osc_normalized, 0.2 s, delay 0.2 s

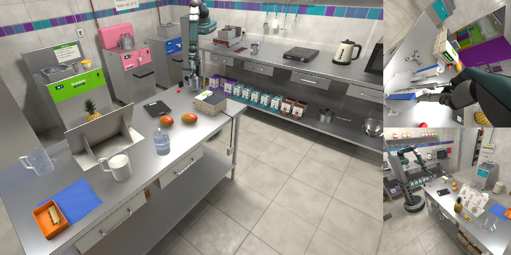R 184 -599 1049, -31 -25 -92, 65 -76 -1, 1, tips 15 39 124, 21 55 125, 4 56 125. Base. Camera 1023 -2218 1823, -38 71 -59, 90 43 -5

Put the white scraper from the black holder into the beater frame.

[-0.003, 0.004, -0.018, 0.000, 0.000, 0.000, 1.00, 0.000, 0.000, 0.000, 0.000, 0.000, 0.000, 0.000, 0.000, 0.000, 0.000, 0.000, 0.000]
